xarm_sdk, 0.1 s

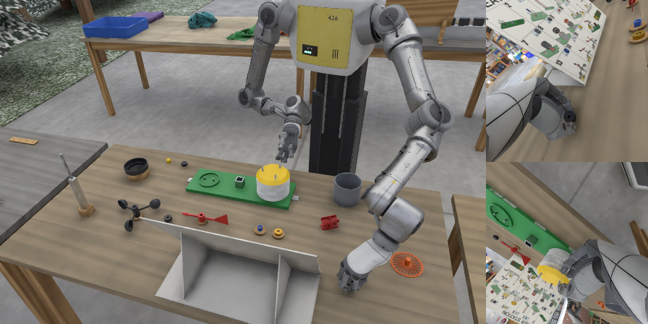R 469 18 116, 94 30 16, 15 6 -99, 19, tips 16 33 134, 26 68 136, 6 69 135, -11 43 71. L 773 417 16, 0 0 -100, -87 48 0, 19, tips 15 -32 134, 26 -67 136, 7 -66 135, -11 -43 68. Base. Camera 1369 545 847, -64 -50 -59, -57 82 -7
right.set_servo_cartesian([468.9, 17.7, 116.1, -80.8, 0.9, -72.2])
right.set_gripper_position(159)
right.move_thumb(15.7, 33.0, 134.2)
right.move_index(25.7, 68.5, 135.5)
right.move_middle(6.4, 68.8, 135.2)
right.move_ring(-10.6, 43.5, 70.8)
left.set_servo_cartesian([773.1, 416.6, 16.1, -180.0, 0.0, -119.0])
left.set_gripper_position(153)
left.move_thumb(15.5, -31.7, 134.0)
left.move_index(25.6, -67.0, 135.6)
left.move_middle(6.7, -66.2, 134.8)
left.move_ring(-10.6, -43.5, 68.0)
base.move(0.0, 0.0, 0.0)

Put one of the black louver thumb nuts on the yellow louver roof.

right.set_servo_cartesian([468.9, 17.8, 116.1, -80.8, 0.9, -72.2])
right.move_thumb(15.4, 33.4, 133.9)
right.move_index(25.7, 68.9, 135.2)
right.move_middle(6.4, 68.4, 134.6)
right.move_ring(-10.6, 43.6, 70.3)
left.set_servo_cartesian([773.2, 416.6, 16.0, -180.0, 0.0, -119.0])
left.set_gripper_position(29)
left.move_thumb(15.6, -37.3, 132.7)
left.move_index(25.0, -63.4, 134.7)
left.move_middle(6.7, -64.2, 134.8)
left.move_ring(-10.6, -43.5, 65.7)
